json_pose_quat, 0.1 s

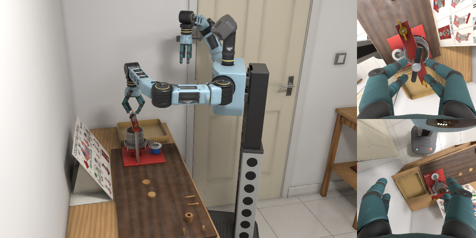R 281 -132 526, 0 0 -100, 0 100 0, 112, tips 19 -66 131, 19 66 131, -19 66 131, -19 -66 131. L 529 91 294, 0 0 -100, 100 -2 0, 34, tips 19 25 131, 19 -25 131, -19 -25 131, -19 25 131. Base. Camera 87 1698 967, 11 -91 -40, -99 -13 1
{"right": {"position": [0.281, -0.132, 0.526], "rotation": [0.001, 0.000, -1.000, 0.000], "gripper": 0.112, "thumb": [0.019, -0.066, 0.131], "index": [0.019, 0.066, 0.131], "middle": [-0.019, 0.066, 0.131], "ring": [-0.019, -0.066, 0.131]}, "left": {"position": [0.529, 0.091, 0.294], "rotation": [0.001, -0.713, -0.701, -0.001], "gripper": 0.034, "thumb": [0.019, 0.025, 0.131], "index": [0.019, -0.025, 0.131], "middle": [-0.019, -0.025, 0.131], "ring": [-0.019, 0.025, 0.131]}, "base": [0.000, 0.000, 0.000]}

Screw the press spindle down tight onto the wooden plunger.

{"right": {"position": [0.281, -0.131, 0.526]}, "left": {"position": [0.529, 0.091, 0.289], "rotation": [0.001, -0.725, -0.689, -0.001], "gripper": 0.030, "thumb": [0.019, 0.020, 0.131], "index": [0.019, -0.021, 0.131], "middle": [-0.019, -0.021, 0.131], "ring": [-0.019, 0.019, 0.131]}}
